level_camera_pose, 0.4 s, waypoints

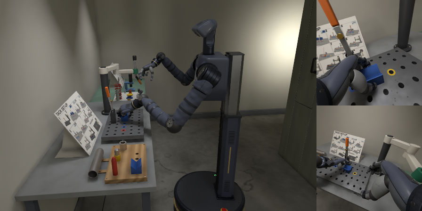R -104 410 1740, -9 87 -48, -99 -14 -8, 62, tips 15 8 124, 24 85 125, 6 85 125, -10 40 66, -21 39 60. L -254 620 1509, -22 89 40, 98 21 8, 45, tips 15 -15 124, 24 -76 125, 7 -75 125, -10 -43 56, -22 -42 51. Base. Camera 1495, -1 34 94, 100 3 0
R474602685491587452401486492062t500500500i500500500m500500500r500500500l500500500 L436655627478589540598521508045t500500500i500500500m500500500r500500500l500500500 B500500500

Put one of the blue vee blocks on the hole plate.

Rt500499500r500500501l500500499 L437655627478589540598521508050t500503500i500497500m500497500
